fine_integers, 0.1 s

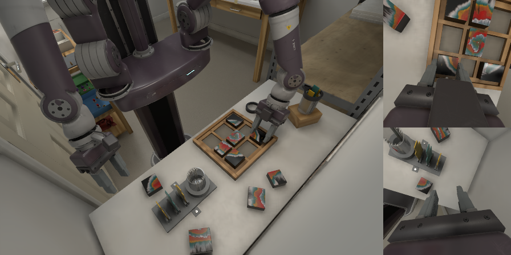R 337 -342 175, 39 -7 -92, 51 -81 28, 46. L 453 128 37, -1 -39 -92, -100 0 1, 48. Base. Camera 652 -283 611, -54 34 -77, 64 76 -12
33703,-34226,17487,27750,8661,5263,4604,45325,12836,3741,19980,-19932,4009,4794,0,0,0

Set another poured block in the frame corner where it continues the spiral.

33719,-34228,17482,27753,8661,5264,4604,45350,12878,3651,19976,-19930,4018,5795,0,2,0
